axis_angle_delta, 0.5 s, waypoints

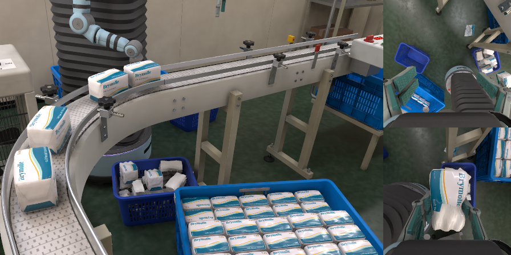R 316 -246 610, 24 10 -97, 41 -91 0, 57. L 552 212 909, 0 0 -100, 0 -100 0, 120. Camera 750 -1634 1304, -14 85 -50, 98 19 7

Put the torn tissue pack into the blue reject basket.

right position: 0.0 0.0 -4.9; gripper: 5.6
left position: 0.0 0.1 -5.0
